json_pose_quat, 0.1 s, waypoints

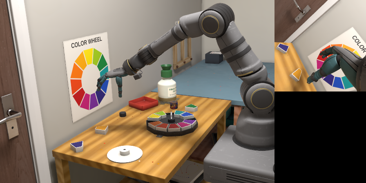R 618 21 188, 34 2 -94, 88 35 32, 77, tips 12 -6 105, 18 84 105, 3 84 106. Base. Camera -119 1017 552, 50 -82 -29, -86 -51 -6
{"arm": {"position": [0.618, 0.021, 0.188], "rotation": [0.136, 0.559, 0.812, 0.103], "gripper": 0.077, "thumb": [0.012, -0.006, 0.105], "index": [0.018, 0.084, 0.105], "middle": [0.003, 0.084, 0.106]}, "base": [0.000, 0.000, 0.000]}

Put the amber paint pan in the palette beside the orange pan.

{"arm": {"position": [0.664, 0.021, 0.114], "rotation": [0.048, 0.565, 0.823, 0.035]}, "base": [0.000, 0.001, -0.001]}
